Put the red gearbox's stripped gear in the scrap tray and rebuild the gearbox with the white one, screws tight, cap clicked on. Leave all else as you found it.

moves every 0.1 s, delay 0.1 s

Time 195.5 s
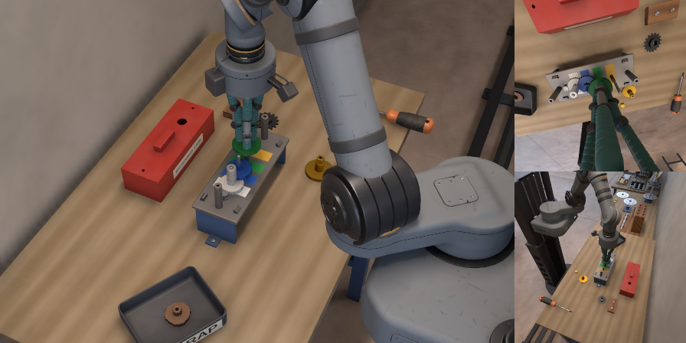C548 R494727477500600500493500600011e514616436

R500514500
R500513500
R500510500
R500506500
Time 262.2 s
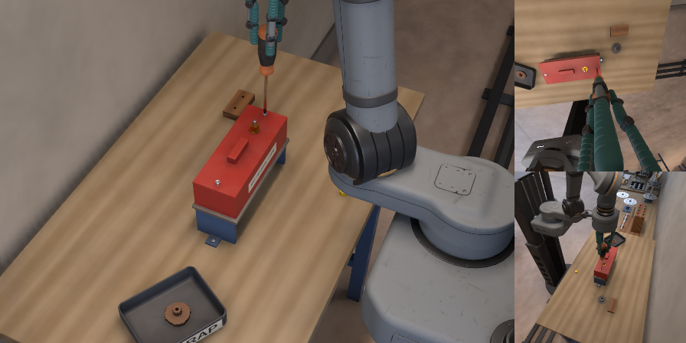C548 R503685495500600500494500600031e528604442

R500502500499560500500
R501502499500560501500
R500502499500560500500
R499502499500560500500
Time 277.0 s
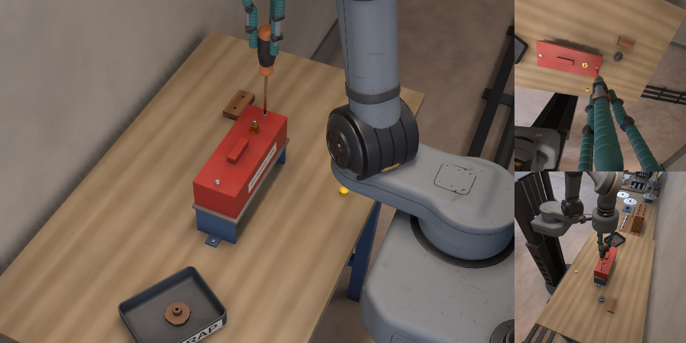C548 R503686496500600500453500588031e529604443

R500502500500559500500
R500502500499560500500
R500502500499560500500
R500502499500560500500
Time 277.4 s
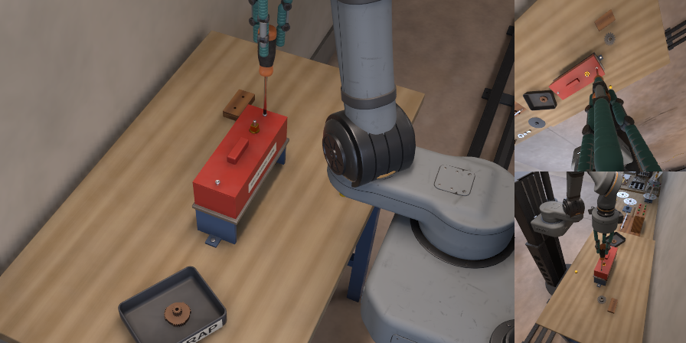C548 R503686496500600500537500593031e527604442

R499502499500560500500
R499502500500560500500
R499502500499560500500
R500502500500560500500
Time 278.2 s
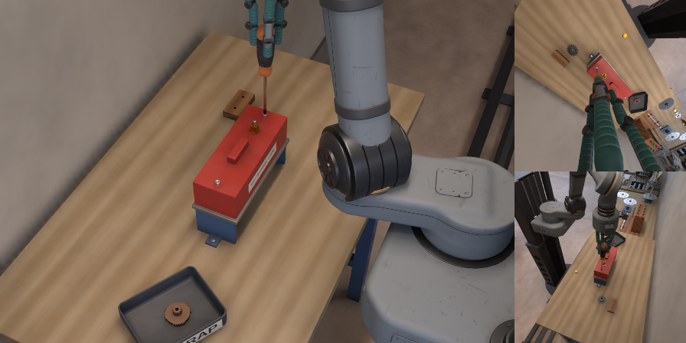C548 R503686495500600500586500449031e524606441

R500500500500497500500
R500500501
hold
hold
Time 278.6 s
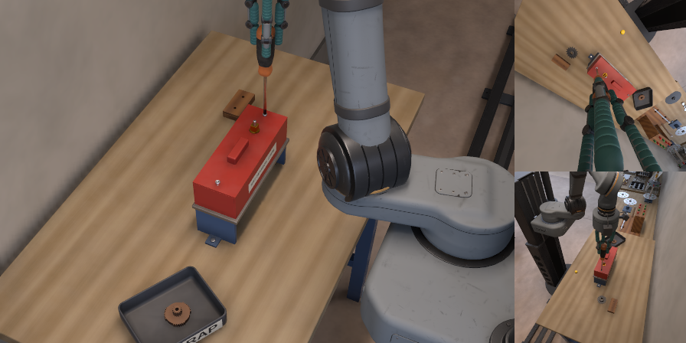C548 R503686495500600500585500448031e524606440

hold
R500499500500499500500
R500497500501497500500
R500490500
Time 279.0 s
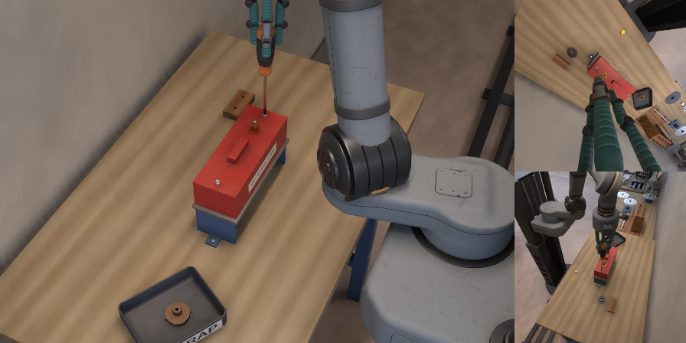C548 R503685495500600500586500448031e524606441

R499484499500498500500
R498483496500490500500
R496485493500480500500
R492490487500467499500
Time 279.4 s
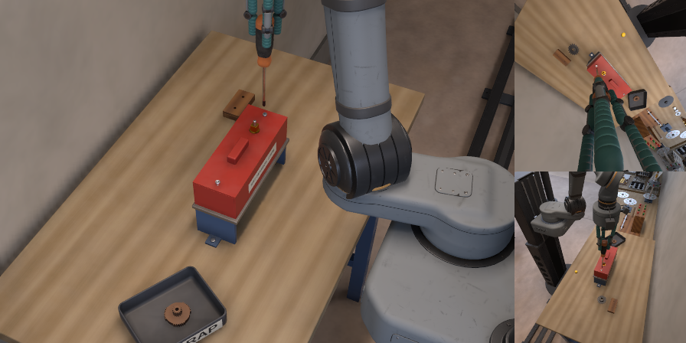C548 R502679494500600501591501459031e525605439

R490497483500456499500
R489500481499451500500
R489500481499450500500
R489500481500450500500
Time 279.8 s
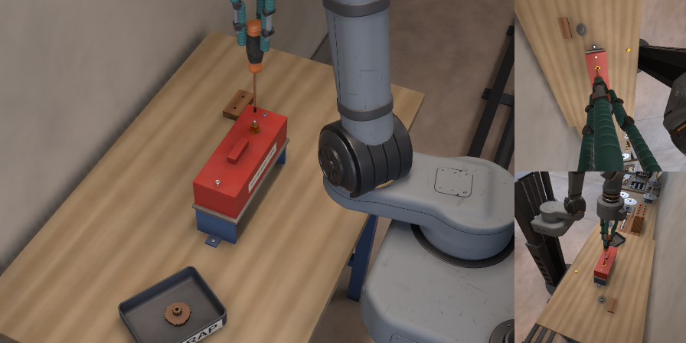C548 R498677487500600501597500524031e525604435

R489500481500450500500
R489500481499450500500
R489500482499450500500
R489500482500450500500
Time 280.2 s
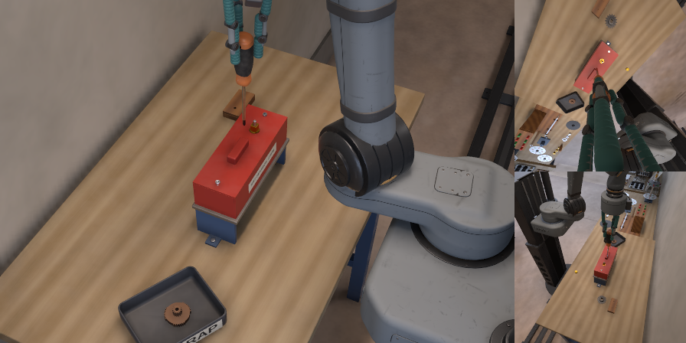C548 R493677478500600500553500585031e527602430

R489499481500450500500
R489500480500450499500e500499492
R489500481500450500500e500499492
R489500481499450500500
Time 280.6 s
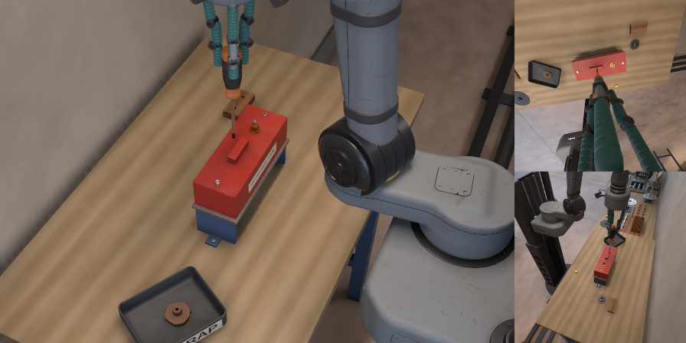C548 R487677469500600501470499595031e528601426

R489500481499450500500
R490500482500450500500
R489500482500450500500
R489499481500450500500
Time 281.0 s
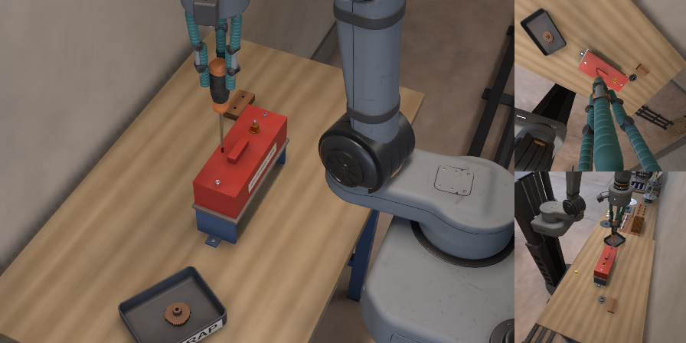C548 R483678462500600500417500556031e529601425

R490500482500453500500
R492502485500460500500
R493505489499470500500
R496510494499483500500
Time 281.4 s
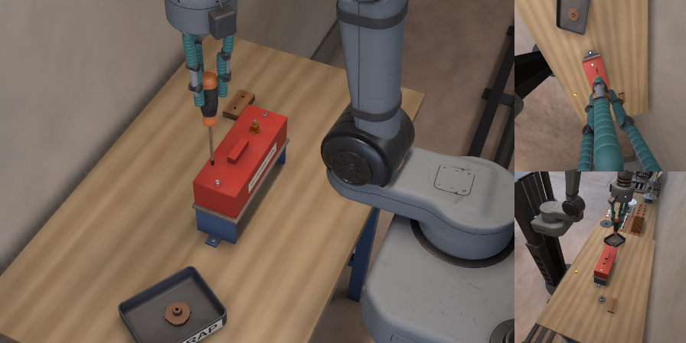C548 R478679454501600500401501489031e529601425

R499513498
R500508500
R500502500
hold
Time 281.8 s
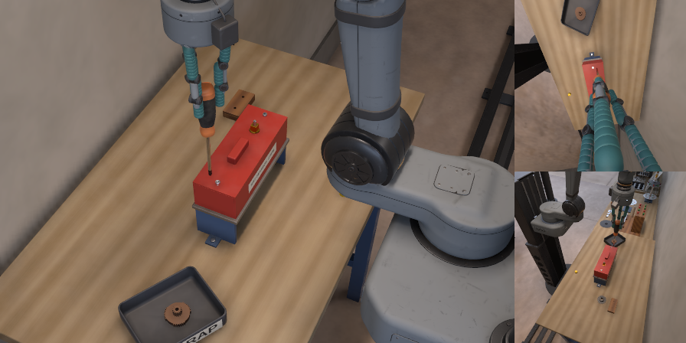C548 R478682454500600500401500484031e529601425

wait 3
R500500500500499500500
hold
hold
R504500498
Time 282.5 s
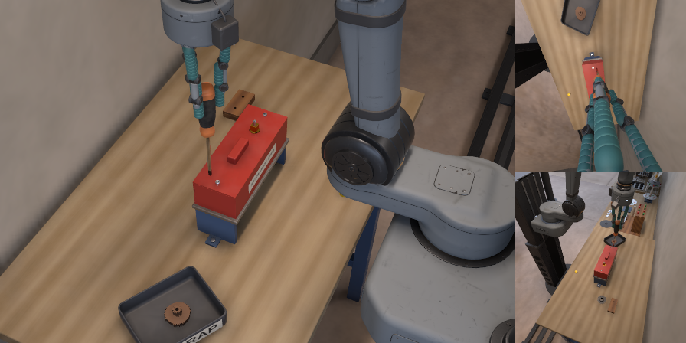C548 R478682454500600500401500483031e529601425

R508501495
R509501495
R507501496
R503502498
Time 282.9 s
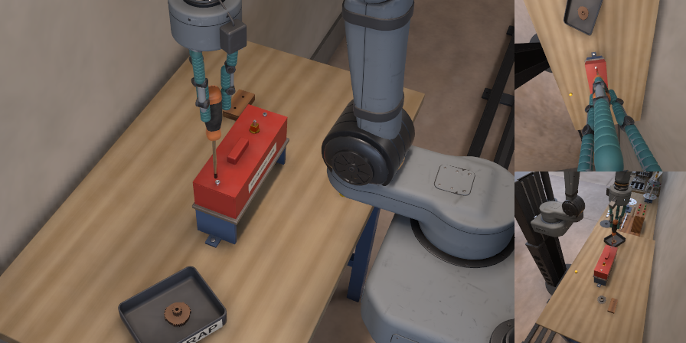C548 R481683452500600500401500483031e532601423

R500503500
R499504500
R500505500500504500500e498500495
R501504500500523501500
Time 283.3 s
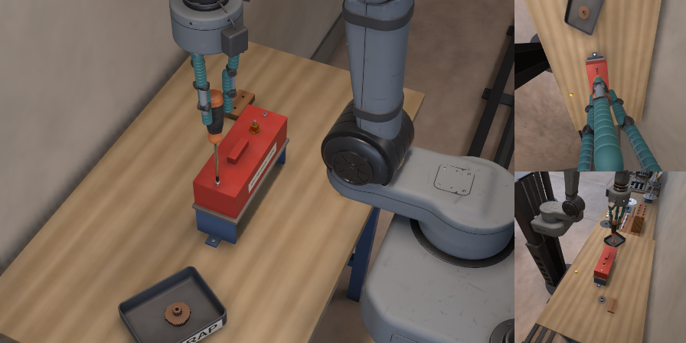C548 R481684452500600500401500484031e531601424

R501502500500544500500
R500502500500553500500
R500502501500555500500
R500502501500556500500
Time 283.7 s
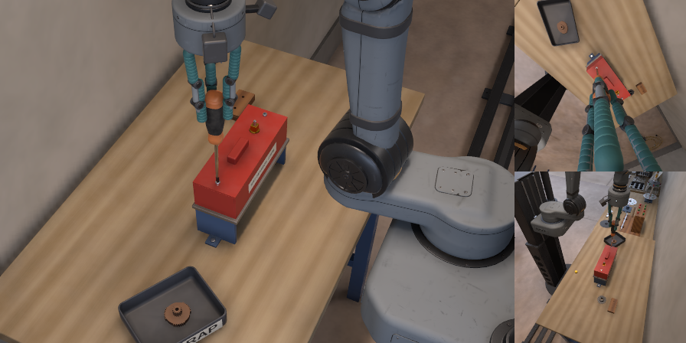C548 R482685452500600500411500546031e530601420

R500502500500556500500
R500502500500555500500
R500502500500555500500
R500502500500555500500
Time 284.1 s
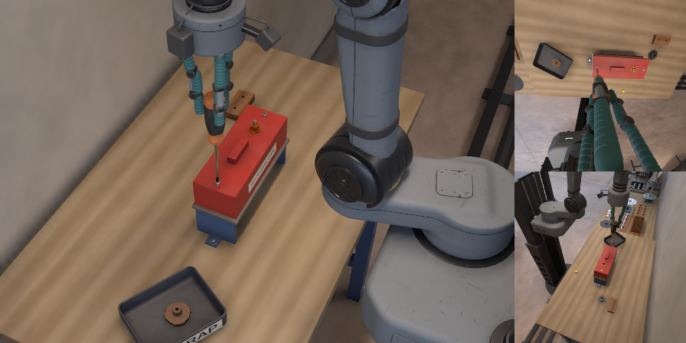C548 R482685452500600500475500597031e528601417

R500502500500555500500
R500501500500555500500
R500501500500555500500
R500501500500555500500
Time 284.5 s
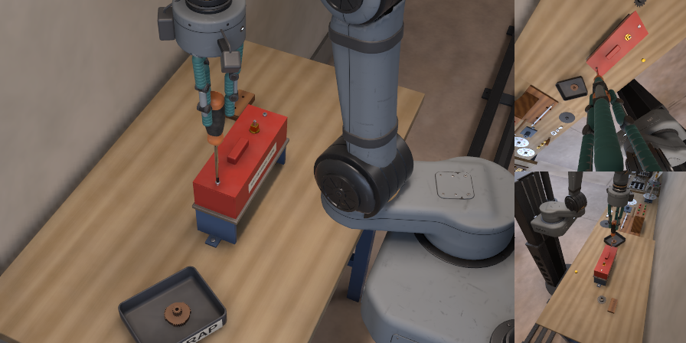C548 R482685452500600500555500584031e526601414

R500501500500555500500
R500501500500555500500
R500501500500555500500
R499501500500555500500
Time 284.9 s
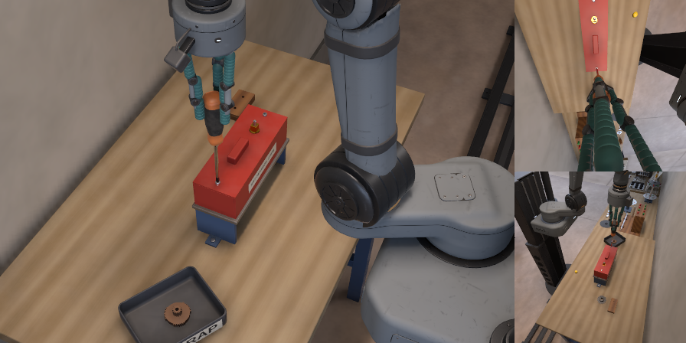C548 R482685452500600500599500515031e525602412

R499501500500551500500
R499501500500531500500
R500501500500511500500
hold
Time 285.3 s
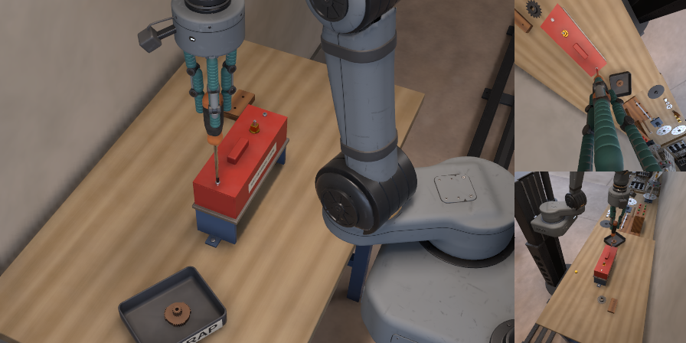C548 R482685452500600500590500457031e523602411

hold
R500501500500524500500
R499502500500548500500
R499502500500557500500
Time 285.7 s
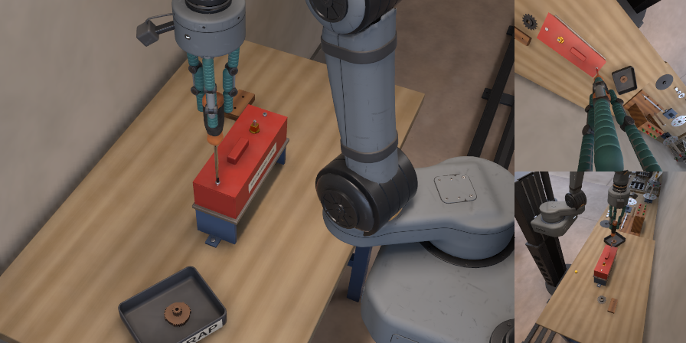C548 R482685452500600500577500436031e523602411

R499502500500558500500
R499502500500558500500
R499502500500558500500
R499502501500558500500
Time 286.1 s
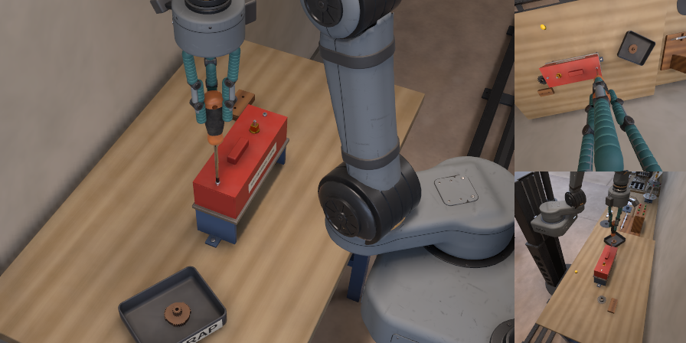C548 R482685452500600500499500400031e522603410

R499501501500554500500
R499500501500533500500
R499498500500507500500
R500498500500477500500
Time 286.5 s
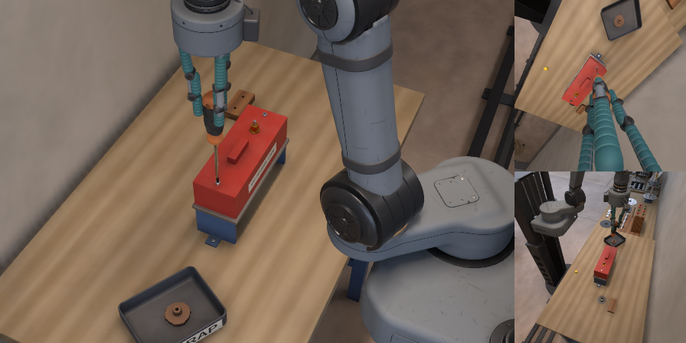C548 R481685452500600500442500419031e521603409

R500499500500453500500
R501500500500444501500e501500498
R501500500500442501500
R501499499501442500500
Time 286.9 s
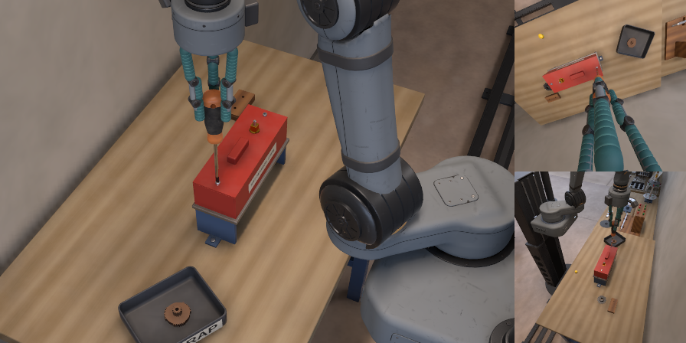C548 R482685452499600499518500402031e522603409

R500500499501442500500
R500500500500441500500
R501500500500441500500
R501500501500442500500
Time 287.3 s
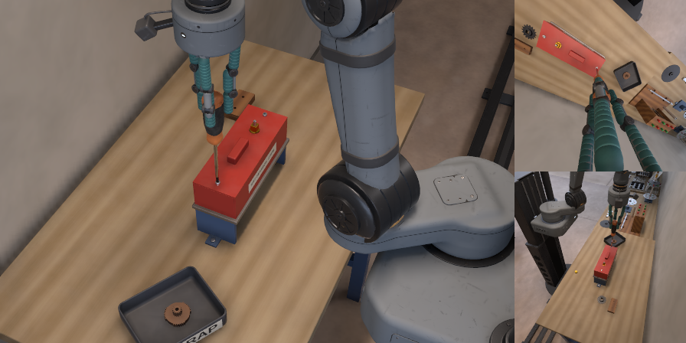C548 R482684451500600500582500443031e523602410

R501500501500442500500
R500500501500441500500
R500500500500442500500
R500499501500442500500
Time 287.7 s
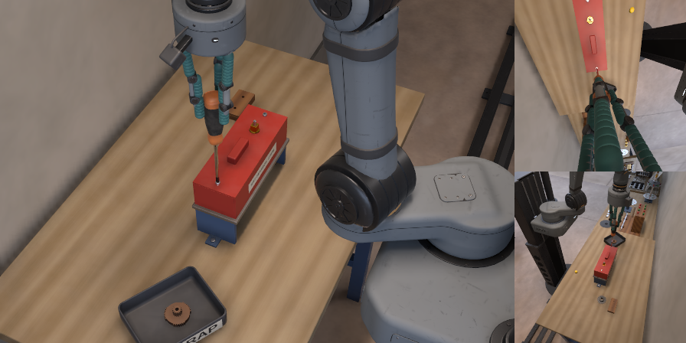C548 R482685452500600500596500528031e524602411

R500500501500441500500
R500500501500441500500
R500500501500442500500
R500500500500442500500
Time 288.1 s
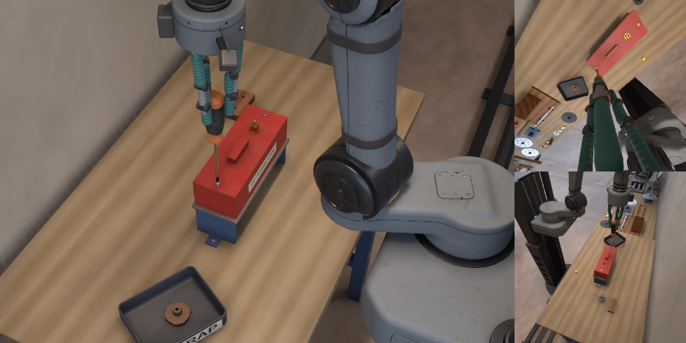C548 R482684452500600500539500592031e526601414

R500500500500441500500
R500499500500441500500
R500500501500442501500
R499502501500442500500e504500505
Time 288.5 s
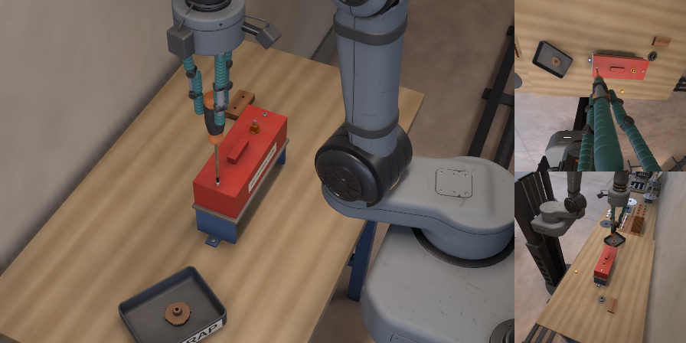C548 R482684452500600500452500588031e528601417

R499503500500446500500
R499502500501467500500
hold
R500502500500499500500
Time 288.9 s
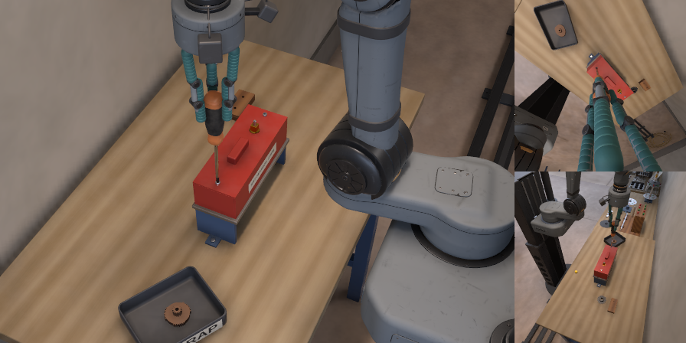C548 R481685452500600500410500543031e530601420

R500502500500500500500
hold
R500502500500505500500
R500502500500526500500
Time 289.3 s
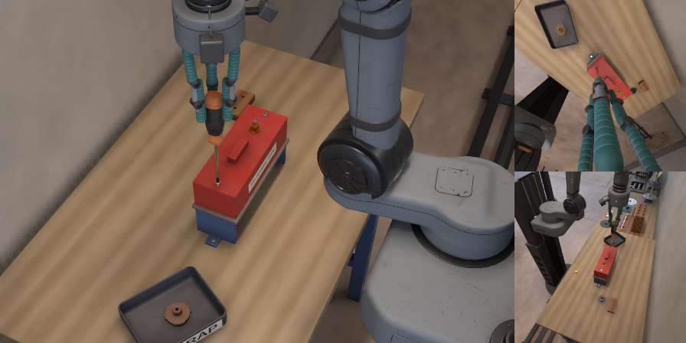C548 R482685452500600500410500543031e530601420

R500502500500547500500
R500502500500557500500
R500502500500560500500
R500502500499560500500
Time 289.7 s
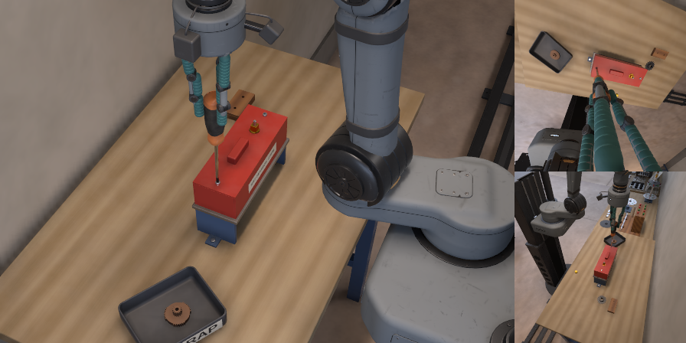C548 R482685452500600500458500591031e529601418

R500502500499560500500
R500502499500560500500
R500502499500560500500
R500502499500560500500
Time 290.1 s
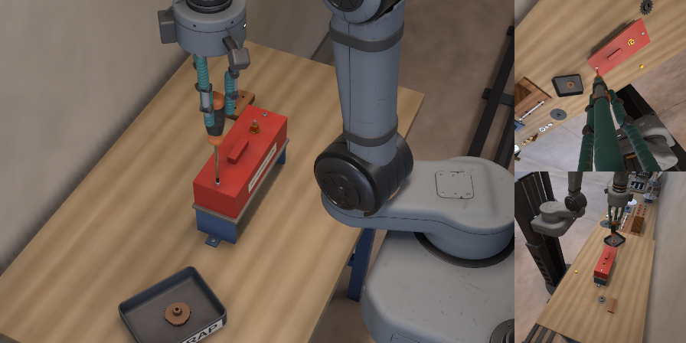C548 R482685452500600500544500590031e526601415

R500501500499560500500
R500502500499560500500
R500502499500560500500
R499502499500560500500
